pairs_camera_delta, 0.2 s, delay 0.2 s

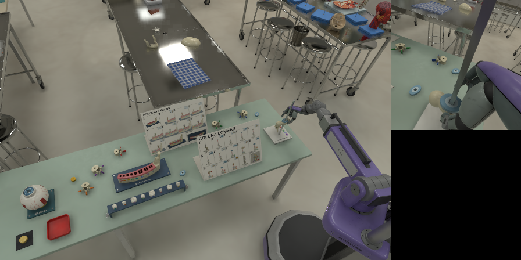R 605 -75 1680, -41 71 57, -38 -70 60, 30, tips 15 13 122, 15 80 123, 7 35 81, -9 31 75, -18 31 67. Base. Camera 1390, 3 -65 -76

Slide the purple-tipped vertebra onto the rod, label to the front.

position x=+28 y=-47 z=-40 grip=-1 thumb thumb_x=+0 thumb_y=+0 thumb_z=+0 index index_x=+0 index_y=+2 index_z=+0 middle middle_x=-1 middle_y=+1 middle_z=+5 ring ring_x=+0 ring_y=+1 ring_z=+3 little little_x=+1 little_y=+1 little_z=+3 | base forward=+0 left=+0 turn_left=+0.0
